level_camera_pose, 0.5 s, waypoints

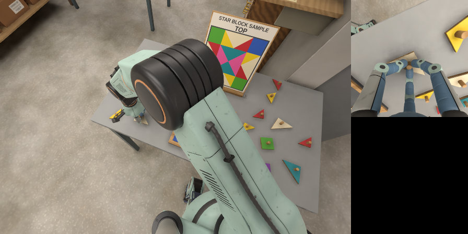R -176 689 299, 1 100 0, -30 0 95, 11, tips 0 -14 147, 10 7 147, -12 7 147. Base. Head 21 67. Camera 714, 0 92 39, 100 0 0
R456672325501600500470500595011t500500500i500500500m500500500 B500500500 E500500

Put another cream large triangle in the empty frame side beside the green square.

R456665325501600500469500595000t500511494i485491491m515491491
